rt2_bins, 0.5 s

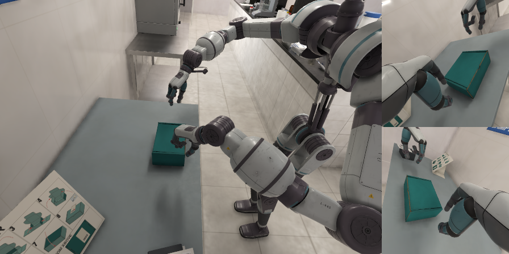R 639 -182 962, 12 12 -99, 65 74 17, 22, tips 22 28 153, 22 88 154, 8 54 92. L 600 175 952, 13 -10 -99, -78 60 -17, 23, tips 21 -28 153, 23 -87 154, 9 -54 93. Base. Camera 637 792 1575, -8 -77 -63, -100 4 8

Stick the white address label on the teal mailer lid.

0 128 128 128 128 128 128 207 128 128 128 128 128 128 128 128 128 128 128 128 128 128 128 10 128 161 127 134 94 127 126 70 177 128 128 128
